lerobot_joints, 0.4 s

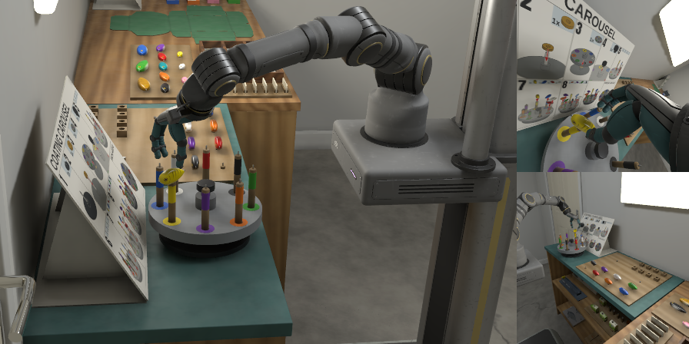R joints -53 59 -38 48 -6 78 90, 563 247 192, 1 0 -100, 54 -84 1, 41, tips 12 12 104, 21 66 106, 5 66 105. Torso joints 582. Base. Camera 619 1561 785, -15 -89 -43, -99 14 5
{"j1.pos": -52.9, "j2.pos": 58.5, "j3.pos": -37.5, "j4.pos": 47.7, "j5.pos": -6.1, "j6.pos": 78.3, "j7.pos": 90.0, "grip.pos": 51, "thumb_x.pos": 11.9, "thumb_y.pos": 12.3, "thumb_z.pos": 104.4, "index_x.pos": 20.5, "index_y.pos": 66.4, "index_z.pos": 105.7, "middle_x.pos": 5.4, "middle_y.pos": 66.4, "middle_z.pos": 105.3, "t1.pos": 582.3, "forward.pos": 0.0, "left.pos": 0.0, "turn_left.pos": 0.0}

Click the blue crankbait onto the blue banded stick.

{"j1.pos": -60.2, "j2.pos": 34.6, "j3.pos": -42.2, "j4.pos": 88.2, "j5.pos": -16.8, "j6.pos": 48.2, "j7.pos": 76.8, "grip.pos": 94, "thumb_x.pos": 13.0, "thumb_y.pos": -5.2, "thumb_z.pos": 104.6, "index_x.pos": 20.0, "index_y.pos": 82.4, "index_z.pos": 105.6, "middle_x.pos": 5.4, "middle_y.pos": 83.4, "middle_z.pos": 105.2, "t1.pos": 582.3, "forward.pos": 0.0, "left.pos": 0.0, "turn_left.pos": 0.0}
